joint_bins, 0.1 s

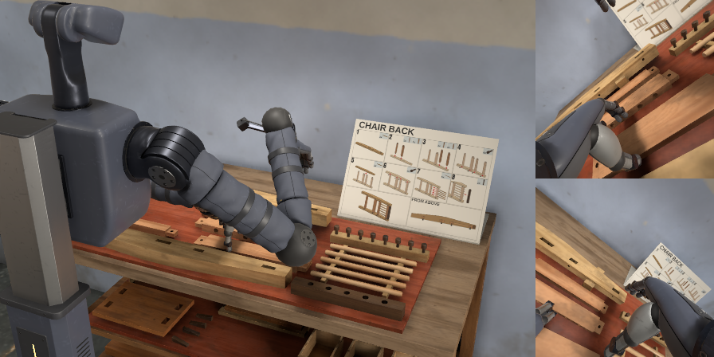R joints 24 42 -8 124 38 -99 27, 498 -296 226, 0 0 -100, 100 0 0, 96, tips 15 -12 123, 21 106 124, 4 106 125, -13 107 122, -28 104 102. L joints 50 -10 -92 87 7 -96 93, 419 -175 54, 10 0 -99, -99 0 -10, 69, tips 15 -4 125, 24 -88 125, 6 -89 125, -10 -40 66, -21 -39 60. Torso joints 686. Base. Camera -985 -917 1000, 82 38 -43, 41 -91 -1

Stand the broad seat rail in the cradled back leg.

128 128 128 128 128 128 128 255 128 128 128 128 128 128 128 128 128 128 128 128 128 128 128 128 126 128 125 128 128 128 183 128 128 128 128 128 128 128 128 128 128 128 128 128 128 128 128 128 128 128
